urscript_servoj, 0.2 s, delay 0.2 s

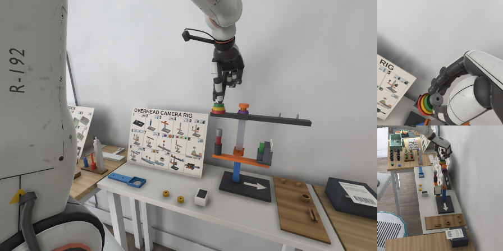R joints -7 4 93 -5 54 -30, 657 127 381, 1 1 -100, 95 32 1, 18, tips 12 45 176, 41 79 178, 16 90 177, -14 59 88, -31 57 80. Torso joints 472. Camera 74 -211 481, 72 62 -31, 65 -76 1
servoj([-0.1308, 0.0744, 1.6185, -0.0823, 0.9393, -0.5152])
rq_move(222)
set_thumb([0.012, 0.045, 0.176])
set_index([0.041, 0.079, 0.178])
set_middle([0.016, 0.090, 0.177])
set_ring([-0.014, 0.059, 0.088])
set_little([-0.031, 0.057, 0.080])
set_torso([0.472])

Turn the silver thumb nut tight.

rq_move(246)
set_thumb([0.024, 0.058, 0.173])
set_index([0.034, 0.076, 0.176])
set_middle([0.011, 0.079, 0.174])
set_little([-0.030, 0.057, 0.079])
